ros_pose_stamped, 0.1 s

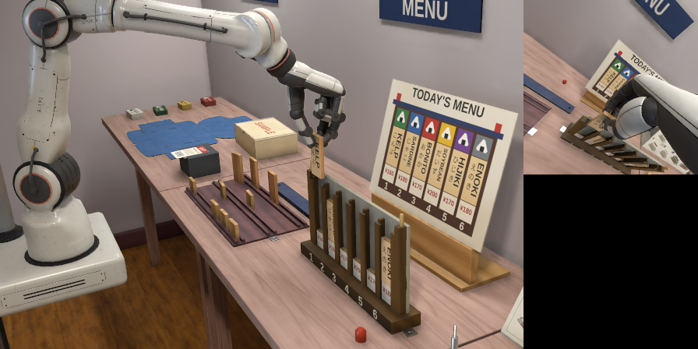R 632 -219 303, 3 0 -100, 100 4 3, 5, tips 21 53 176, 33 80 178, 9 79 178, -15 61 79, -31 60 72. Base. Camera 25 -1405 732, 34 87 -36, 92 -39 -8
pose: {position: {x: 0.6324, y: -0.2190, z: 0.3030}, orientation: {x: 0.692, y: 0.721, z: 0.011, w: 0.011}}
gripper: {position: 0.0048}
thumb: {thumb_x: 0.0212, thumb_y: 0.0532, thumb_z: 0.1763}
index: {index_x: 0.0331, index_y: 0.0797, index_z: 0.1777}
middle: {middle_x: 0.0089, middle_y: 0.0788, middle_z: 0.1777}
ring: {ring_x: -0.0148, ring_y: 0.0607, ring_z: 0.0791}
little: {little_x: -0.0314, little_y: 0.0597, little_z: 0.0719}
base: {forward: 0.0000, left: 0.0000, turn_left: 0.000}

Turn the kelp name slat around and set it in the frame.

pose: {position: {x: 0.6342, y: -0.2182, z: 0.3022}, orientation: {x: 0.693, y: 0.721, z: 0.011, w: 0.011}}
gripper: {position: 0.0000}
thumb: {thumb_x: 0.0214, thumb_y: 0.0676, thumb_z: 0.1715}
index: {index_x: 0.0317, index_y: 0.0724, index_z: 0.1751}
middle: {middle_x: 0.0080, middle_y: 0.0717, middle_z: 0.1750}
ring: {ring_x: -0.0143, ring_y: 0.0605, ring_z: 0.0795}
little: {little_x: -0.0307, little_y: 0.0596, little_z: 0.0719}
base: {forward: 0.0000, left: -0.0001, turn_left: 0.000}
